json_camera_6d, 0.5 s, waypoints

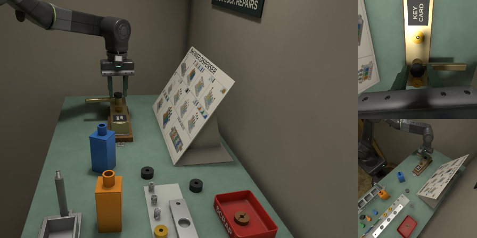R -221 -93 1007, -7 89 45, -94 9 -33, 39. Camera 498, 8 -89 -45
{"arm": {"position": [-0.221, -0.093, 1.007], "rotation": [0.330, 0.444, -0.833, -0.941, 0.086, -0.327], "gripper": 0.039}}

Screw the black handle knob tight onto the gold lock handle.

{"arm": {"position": [-0.220, -0.093, 1.007], "rotation": [0.997, 0.078, 0.005, -0.030, 0.446, -0.894], "gripper": 0.039}}
